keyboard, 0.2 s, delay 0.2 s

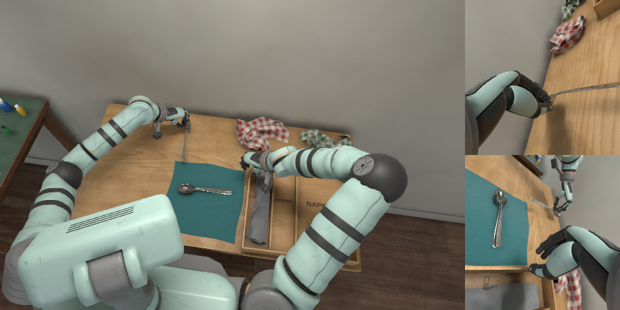R 87 878 410, 0 100 0, -74 0 68, 20, tips 13 23 104, 17 56 106, 3 55 105. L -153 926 612, 11 99 8, -82 13 -56, 0, tips 13 -35 104, 18 -44 104, 3 -49 105. Base. Camera 985, 3 88 47, 100 -3 0

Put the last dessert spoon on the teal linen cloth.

L> d1 r3 s19 q6
